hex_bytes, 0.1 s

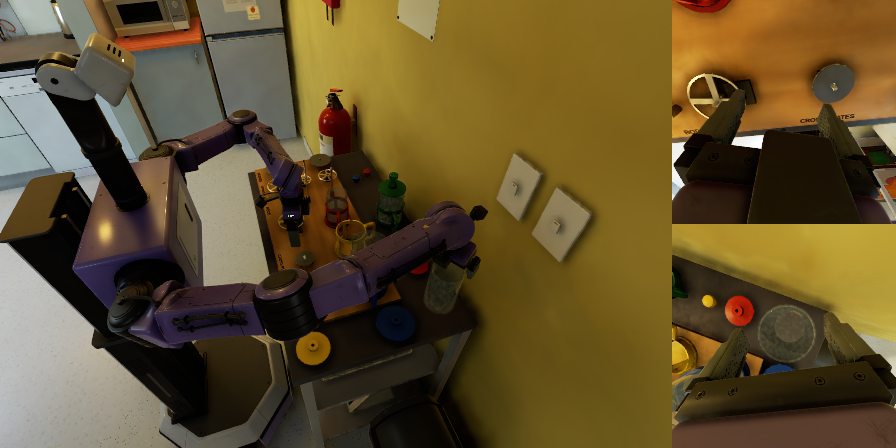R 261 660 535, 29 91 31, 73 0 -68, 94. L -142 756 743, 1 100 0, -2 0 -100, 94. Base. Camera 818, -2 70 71, 100 3 0

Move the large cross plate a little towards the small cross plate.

8008008008008008000007A87558198017FF8DB000800800800
